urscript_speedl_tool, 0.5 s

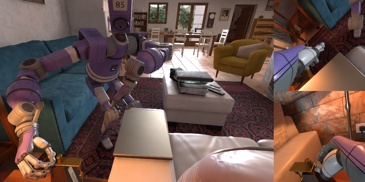R -263 405 322, 77 62 -10, -8 -6 -99, 0, tips 21 46 116, 22 54 120, 4 64 122, -12 74 120. L -43 384 606, 30 94 -19, 94 -33 -14, 0, tips 64 -96 80, 23 -80 105, 5 -84 111, -13 -78 106. Camera 624, 1 41 91, 100 -1 0

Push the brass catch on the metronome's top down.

speedl(in_tool([0.045, 0.028, -0.040, -0.07, 0.08, -0.04]), a=5) # right
rq_move(255) # right
set_thumb([0.000, 0.007, -0.001]) # right
set_index([-0.001, -0.006, -0.001]) # right
set_middle([0.001, -0.007, 0.001]) # right
set_ring([0.000, -0.012, 0.000]) # right
speedl(in_tool([-0.001, 0.002, 0.000, 0.01, 0.00, 0.00]), a=5) # left
rq_move(255) # left
set_thumb([0.000, 0.000, 0.000]) # left
set_index([0.000, 0.000, 0.000]) # left
set_middle([0.000, 0.000, 0.000]) # left
set_ring([0.000, 0.000, 0.000]) # left
